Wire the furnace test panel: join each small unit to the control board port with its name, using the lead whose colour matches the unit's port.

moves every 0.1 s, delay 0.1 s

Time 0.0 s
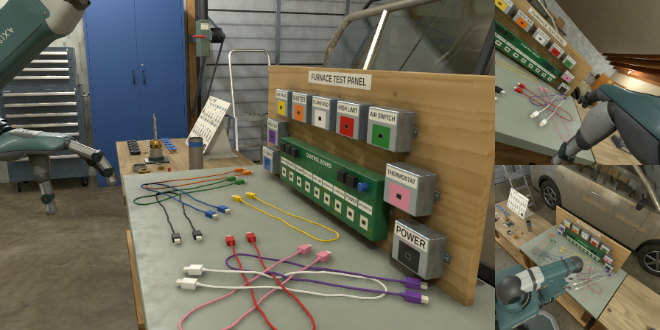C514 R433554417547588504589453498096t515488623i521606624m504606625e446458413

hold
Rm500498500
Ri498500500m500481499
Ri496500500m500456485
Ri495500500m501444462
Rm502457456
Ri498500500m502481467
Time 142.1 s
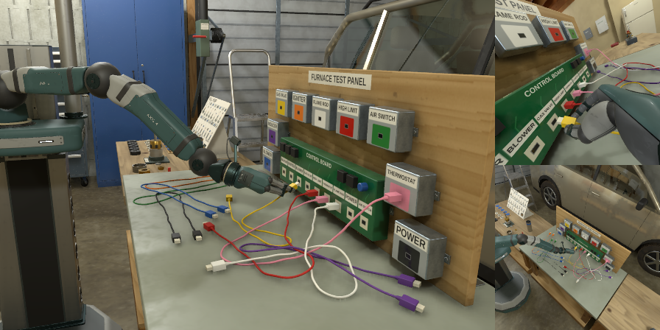C514 R527585523585538535538501407005t518532624i518559625m506545563e401517551

R510506501504500503500
R510505501504500503500
R508504501
R505501501
R504500501
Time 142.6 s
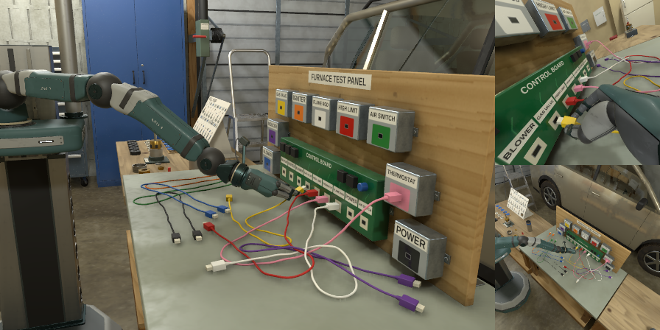C514 R531588523584540537537507408005t518532624i518559625m506545563e402524552

R504499501
R503500501
R503500501
hold
hold
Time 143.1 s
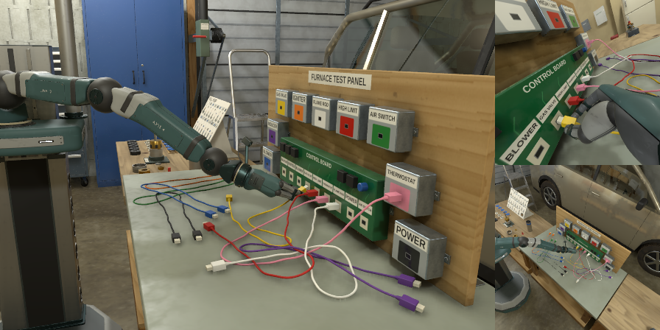C514 R533588524584540537538507408005t517532624i518559625m506545563e402527552

hold
hold
hold
hold
R501499500
R502499500
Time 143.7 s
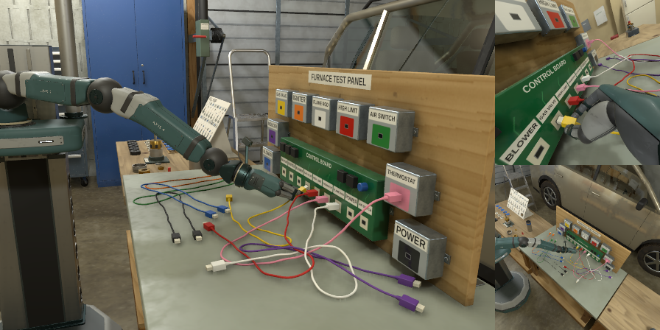C514 R533588524584540537538507408005t517532624i518559625m506545563e402527552

R502498501
R501496501
R501493501
R501492501
R501492501
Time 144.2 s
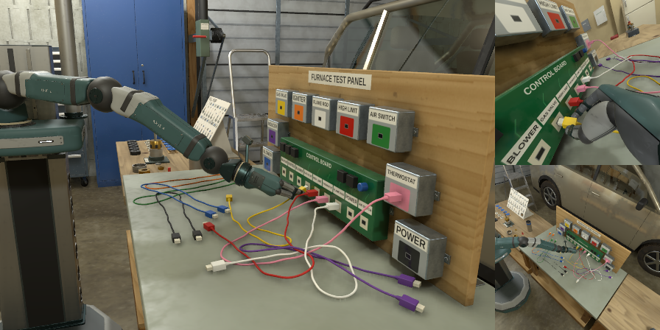C514 R533587524584540537538508408005t515532624i518559625m506545563e402526552

R502494502
hold
R503497503
R503497504500499500500
R502498505
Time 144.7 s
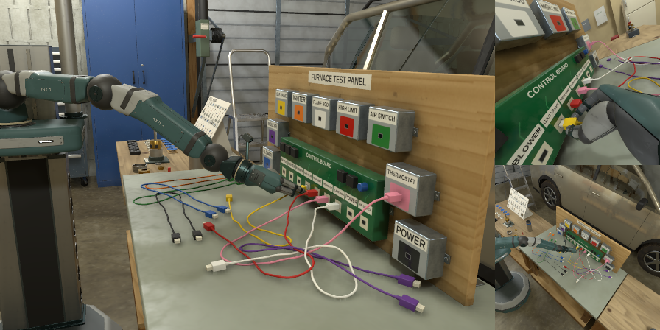C514 R533585524583540538538508408005t514532624i517559625m506545563e402525552

R501498505
R500498506t506518494
R501499506
R502499507
R503499507
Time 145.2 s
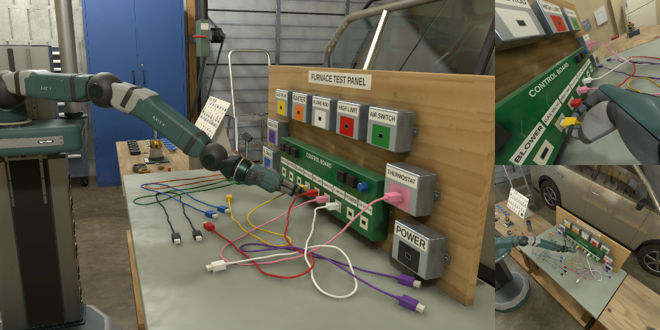C514 R533585525583540538538508408005t516532624i517559625m506545563e402524552

hold
hold
R503497509500499499500t505529488i504471486m500500501
R502496511t507541478i508460475
R502496510t507542477i508459474
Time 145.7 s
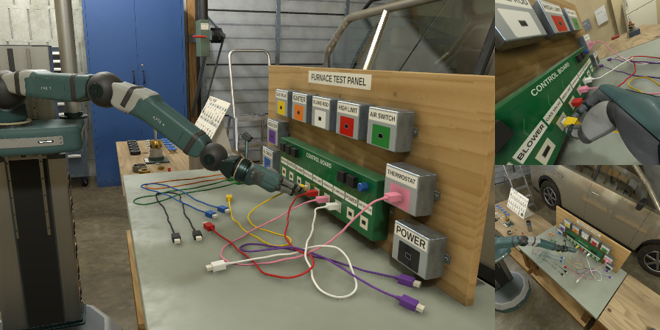C514 R533585526583540538538508408005t517532624i516559625m506545563e402523553

Rt506542477
R504498509499499500500m500500499
R505499510t504541478
R506499510500499500500
R507500511
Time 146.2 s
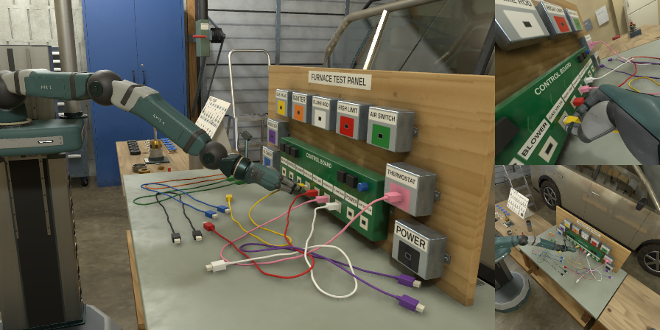C514 R533585526583540538539507408003t518535624i515561625m506545563e402522553

R507500511t505538479
R507500511500499499500t505539477
R508500512
R509500512500498500500
R511500514
